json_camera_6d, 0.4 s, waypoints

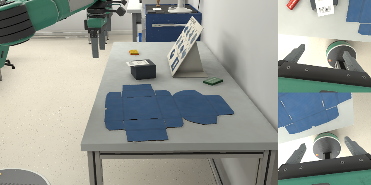R -147 -155 1184, 1 93 37, -9 37 -93, 110. L -164 -315 1647, 1 93 37, -9 37 -93, 110. Base. Camera 1349, -1 -93 -37
{"right": {"position": [-0.147, -0.155, 1.184], "rotation": [0.996, 0.026, -0.084, -0.088, 0.369, -0.925], "gripper": 0.110}, "left": {"position": [-0.164, -0.315, 1.647], "rotation": [0.996, 0.025, -0.084, -0.087, 0.369, -0.925], "gripper": 0.110}, "base": [0.000, 0.000, 0.000]}

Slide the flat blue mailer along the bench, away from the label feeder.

{"right": {"position": [-0.147, -0.155, 1.183], "rotation": [0.996, 0.026, -0.085, -0.088, 0.369, -0.925], "gripper": 0.110}, "left": {"position": [-0.164, -0.315, 1.647], "rotation": [0.996, 0.025, -0.084, -0.088, 0.369, -0.925], "gripper": 0.110}, "base": [-0.008, -0.075, 0.071]}
